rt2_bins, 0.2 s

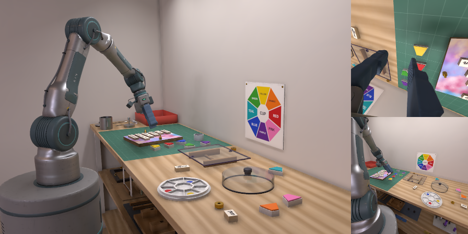R 500 202 122, 21 -35 -91, 29 92 -28, 51. Base. Camera -107 -1209 414, 45 88 -16, 89 -46 -3

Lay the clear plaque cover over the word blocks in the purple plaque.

0 130 126 129 123 133 139 112 128 128 128
